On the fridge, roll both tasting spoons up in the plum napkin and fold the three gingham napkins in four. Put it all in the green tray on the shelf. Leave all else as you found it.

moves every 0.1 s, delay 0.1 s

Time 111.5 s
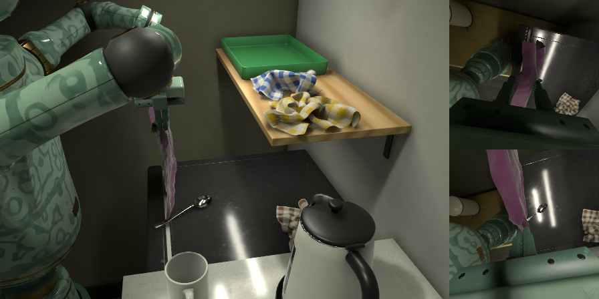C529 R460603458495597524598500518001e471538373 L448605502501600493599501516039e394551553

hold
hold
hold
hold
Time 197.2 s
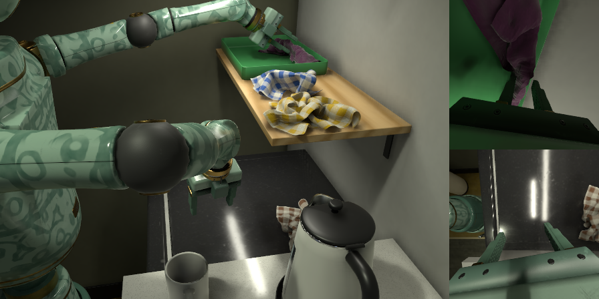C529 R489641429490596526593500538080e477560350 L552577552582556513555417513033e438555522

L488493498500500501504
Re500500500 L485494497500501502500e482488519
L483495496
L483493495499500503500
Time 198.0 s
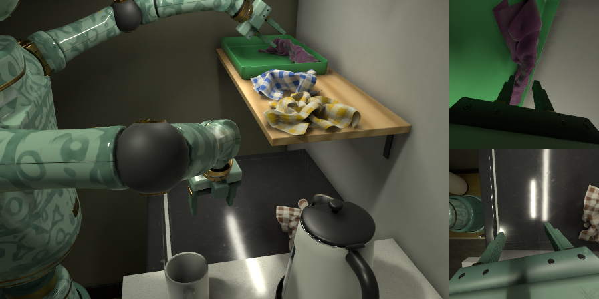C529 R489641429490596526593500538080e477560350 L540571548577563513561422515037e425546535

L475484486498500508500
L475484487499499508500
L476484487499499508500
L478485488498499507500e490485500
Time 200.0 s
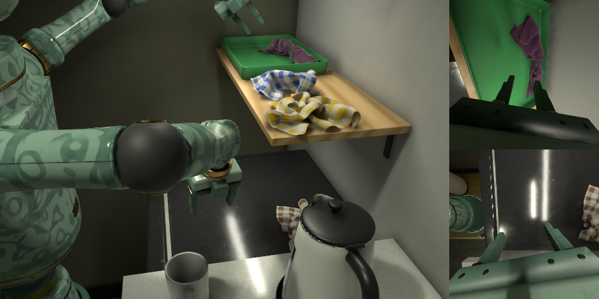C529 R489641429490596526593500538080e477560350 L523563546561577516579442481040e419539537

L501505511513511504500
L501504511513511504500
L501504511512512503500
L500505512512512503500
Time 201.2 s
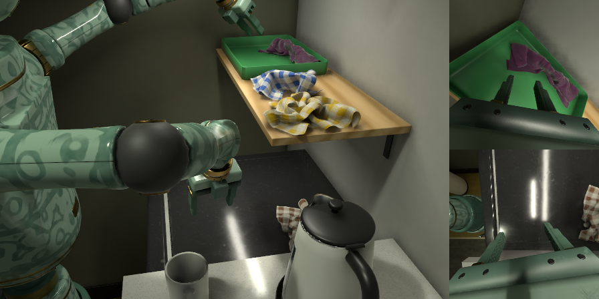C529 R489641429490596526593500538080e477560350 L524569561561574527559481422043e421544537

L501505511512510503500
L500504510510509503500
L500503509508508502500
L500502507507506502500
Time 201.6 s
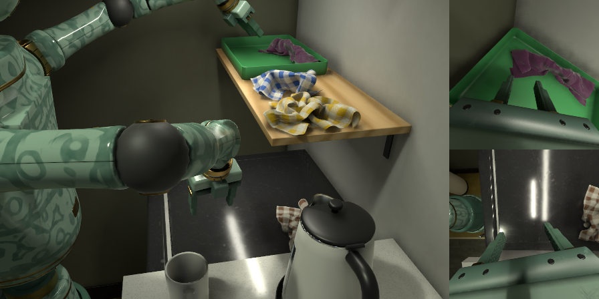C529 R489641429490596526593500538080e477560350 L525571565562573530548495412043e421546538

L500501505505504501500
L500500502
L499500500501501500500
L499499500
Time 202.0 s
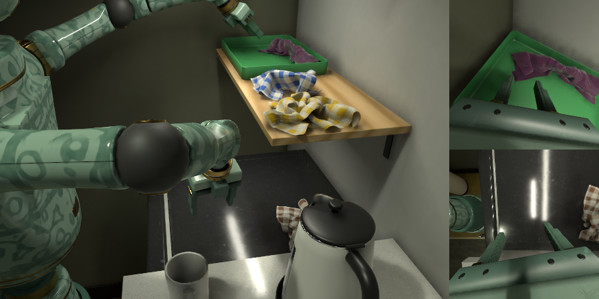C529 R489641429490596526593500538080e477560350 L525572566562572531544500410043e421546539

hold
L499500499499500500494
L498506498498498504500
L496513498496496508485
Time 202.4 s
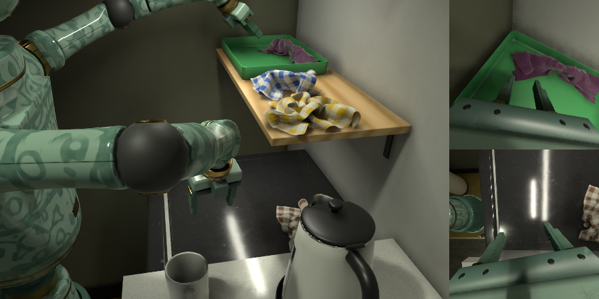C529 R489641429490596526593500538080e477560350 L525573566561573530545500411037e422546538

L495519497495496510500
L496523497494496509495
L498522499496497506500
L500517501498498503500
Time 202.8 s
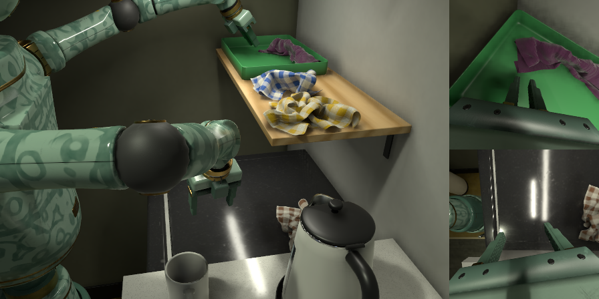C529 R489641429490596526593500538080e477560350 L523582566550582528550499413019e427548534

L501512503
L503508503
L504504504501500499500
L506501505502500497500
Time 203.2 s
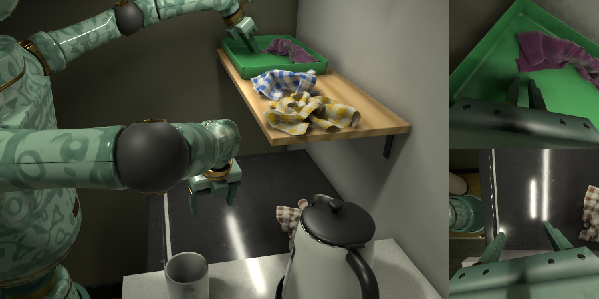C529 R489641429490596526593500538080e477560350 L525586567549583528550499414019e429551533

L508498507504499495500
L510498509504499493500
L511499510505499493500
L511499510505499493500
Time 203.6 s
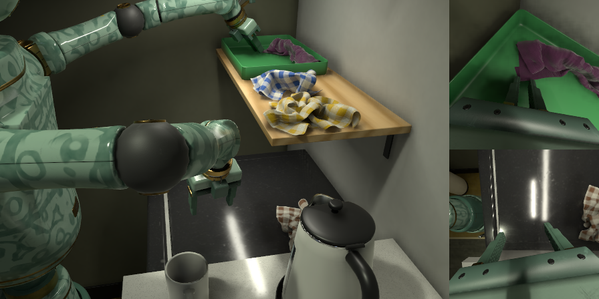C529 R489641429490596526593500538080e477560350 L529585571555577533551500414019e429552533

L511499510505499492500
L511498511504499492500
L510499511504499492500
L511499510505499493500
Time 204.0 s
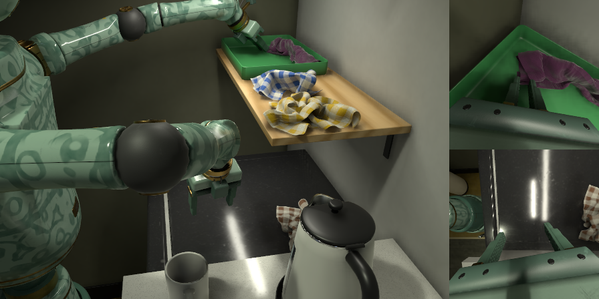C529 R489641429490596526593500538080e477560350 L534585575563568538553499415019e431555532

L509499510505499493500
L508499508504500494500
L505499507503500495500
L503499505502500497500
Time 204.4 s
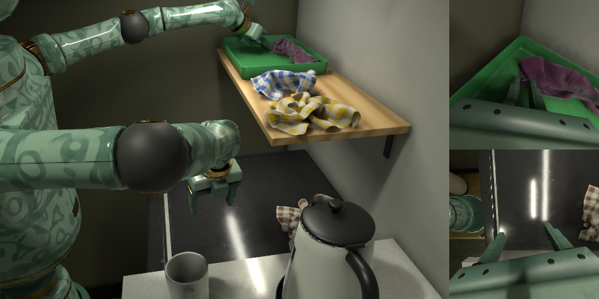C529 R489641429490596526593500538080e477560350 L537585578568560542553500415019e432557531

L502499502
hold
hold
hold
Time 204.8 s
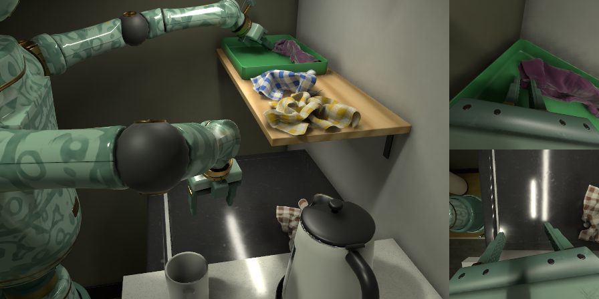C529 R489641429490596526593500538080e477560350 L538585579568559543553500415019e432557531

L495492498e493492506
Re500498501 L490483494e485485511
L484475488500499501500e480480515
L481471482499498502504e479477512
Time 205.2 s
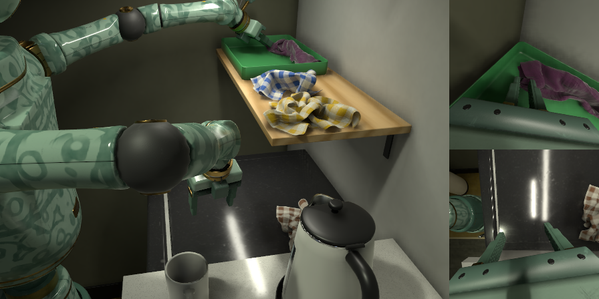C529 R489641429490596526593500538080e477559350 L535579577568559543553500415019e427552535

L479472477497498503500
L479475473496497504500
L479480473495497505500
L479484473493496505500
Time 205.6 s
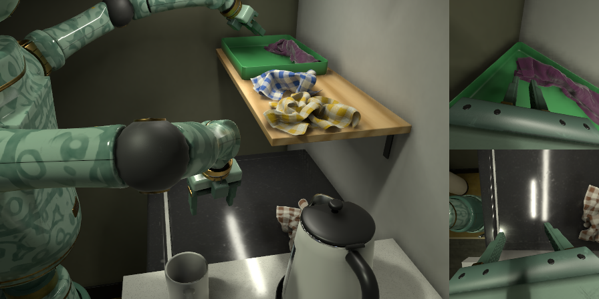C529 R489641429490596526593500538080e477560350 L526569566563564543557499418023e420544538

L480486472490496504500
L480487471487496503504
L480488469483495502500
L481490469481495501500
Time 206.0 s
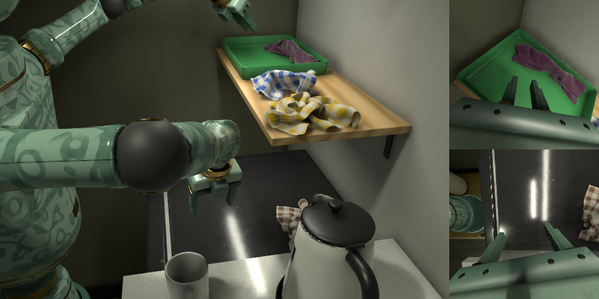C529 R489641429490596526593500538080e477560350 L518564555558574535562487423027e415539539

L483493471481495501500
L485496474482495501500e491494502
L489498479485496500500e493495502
L492499485490497500500e495498502
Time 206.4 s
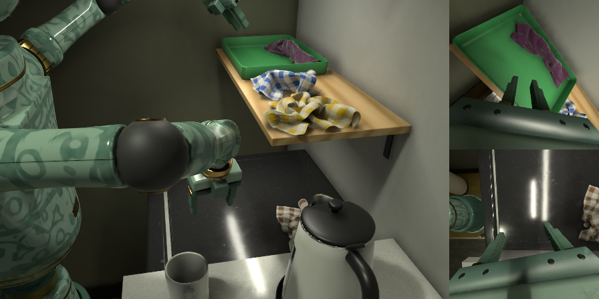C529 R489641429490596526593500538080e477560350 L512562544556581520567470433027e412536541

L496500493494499501500e498498500
Le500499499
L500499499
L499499499500500500500
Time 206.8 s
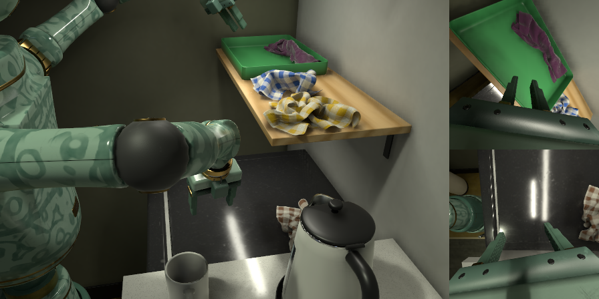C529 R489641429490596526593500538080e477560350 L511562542555582516568467435027e411536541

hold
hold
R500500500499499500497 L494500492498497499500
R500500499498498500494 L487500483495494499503
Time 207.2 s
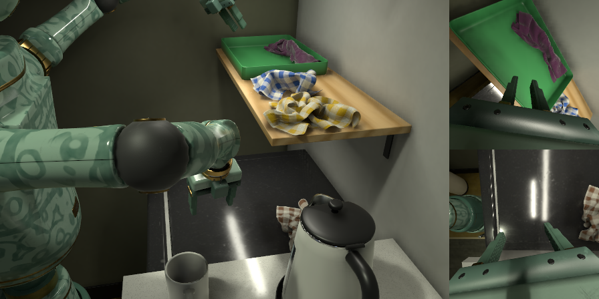C529 R489641429489596525592500538078e477560350 L510562541555582516569466436027e411536541

R500500498497498499500 L480499474492490499500
R500500498496497498496 L476499468490488499500
R500501498495496498500 L475499466489487499500
R501501499495495498496 L477500467489487499500
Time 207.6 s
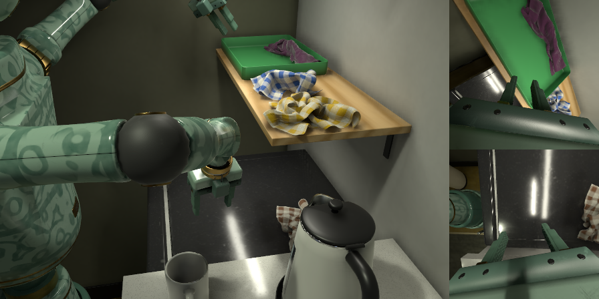C529 R489642428490598519591501542070e477558353 L501562529554583514577457453030e404533543

R501501499495495497500 L479500469489487500500
R502501499495495497496 L481500470489487500500e492487496
R501502498495495497500 L484500472489487500500
R501502498495494497496 L487500474489488501500
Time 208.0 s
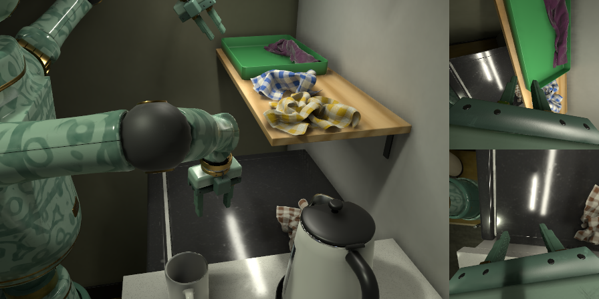C529 R490642427493599512587501549062e477556357 L493562517553584512584451476030e401529542

R502502499495493496500 L491502476489488501500
R503501500495493496500 L493504477490487501503
R503502500495493496500 L494510479490487501500
R504502500494493496495 L495517480490487501500
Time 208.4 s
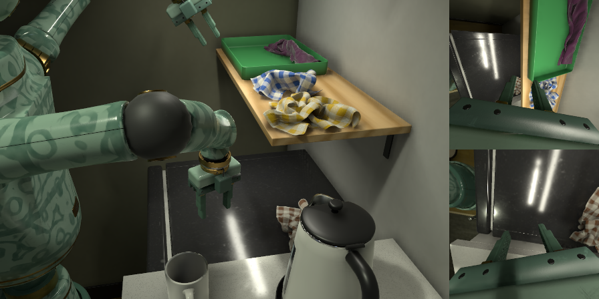C529 R492643427497600504582500557058e477555362 L490564507549587509587450500033e401526540

R504502500494491496500 L496525482489487501500
R505502500494490495497 L496530483489487501500
R506503501494490495500 L496535483489487502500
R507503501494490494497 L497538482489487502500e509504498
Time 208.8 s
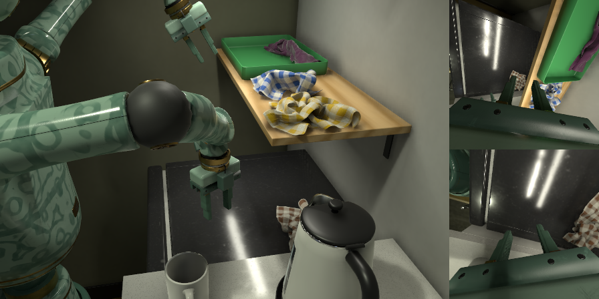C529 R494645427504600495573500568050e476553369 L488576500546589505586454524033e404527539

R508503501494489494500 L499540483489487501500
R508503501495489494500 L499540484489488501500
R508503501495489494500 L500539484489488501500
R509503501496489493495 L502537484489489501500
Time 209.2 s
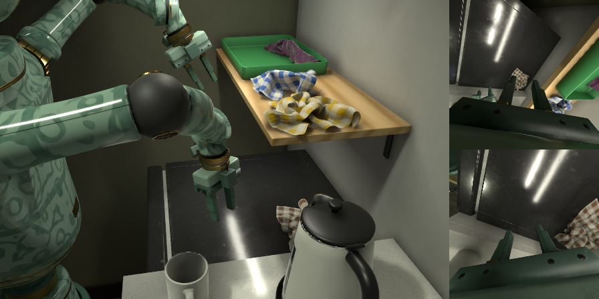C529 R497646428514598489562501579047e476553374 L488593493544590499580461546033e409530539

R511504501496488492500 L505538484488490500500
R514504500497486492500 L507539485486490499500
R516505499497485491500 L510542486485490499500
R518505498496485491495e501506499 L512543486485490499500e517526501
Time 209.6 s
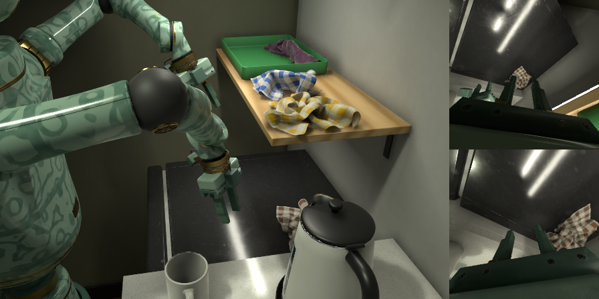C529 R503648428527595488545498589042e475552377 L490610486545589489571472564033e415539539

R519505497496485491500e503511496 L515542486485491499500e518525498
R521505497496485491500e504512493 L517542486486491498500e518529499
R521506498497486491500e503513493 L518541487488492498500e517531496
R520506499497487492500e503513493 L519538487489493498500
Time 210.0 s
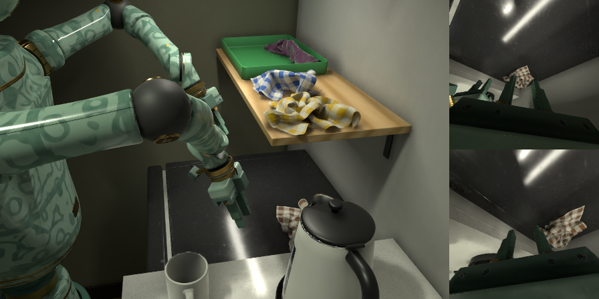C529 R512651427541591490525499597037e476557375 L497628481548585478561485578033e423550538

R520506499498489493500e502510495 L521535487491494498500
R521506499498490494497e501509498 L523533487492495499500
R520507499499490494500 L527531487494496499500
R521508500499490494500 L531530487494496498500
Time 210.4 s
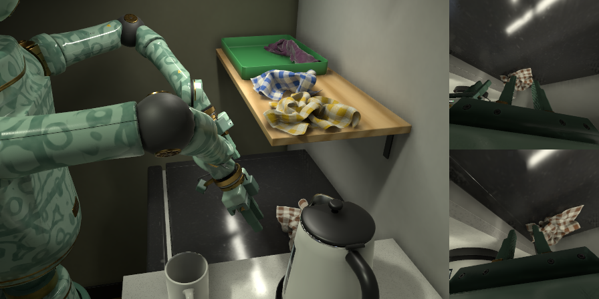C529 R520653427550586495509501600034e477562374 L506642475550582472555495583033e432562532

R521509500500491495500 L535529487495496498500
R521508501500492496500 L537528488496496499500
R520508501500493497500e501515495 L537523489497497499500
R518507500501495497500e501517492 L533519490498498498500
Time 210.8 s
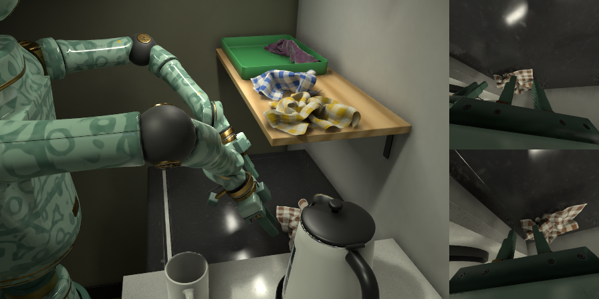C529 R529657427555583501497501600034e477567373 L521655469552580470551500586033e440573521

R514505500501496498500e501514494 L526513493
R510503500 L519508496500499499500
R504502501500499499500 L510504499
L504500500
